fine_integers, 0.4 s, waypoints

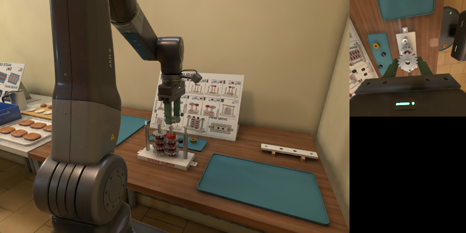R 456 5 174, 0 -1 -100, -100 2 0, 54. Base. Camera -153 -271 443, 85 37 -37, 40 -92 -1
45637,471,17415,21889,-22441,16,5373,0,0,0

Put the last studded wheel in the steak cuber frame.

45881,1419,16543,22222,-22138,6,4315,2,2,2
